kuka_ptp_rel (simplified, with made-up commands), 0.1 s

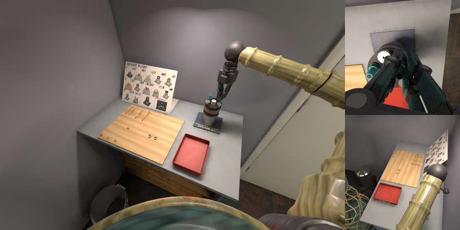R joints 103 69 86 107 -83 -98 96, 678 -435 1096, -1 0 -100, -85 -53 1, 12. Torso joints 668. Base. Head -13 43. Camera 131 -20 1522, 71 -16 -68, -23 -97 0

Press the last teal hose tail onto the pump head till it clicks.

PTP_REL {A1 -0.17, A2 0.09, A3 -0.28, A4 0.19, A5 -0.17, A6 0.40, A7 0.05}
GRIP(6.4)
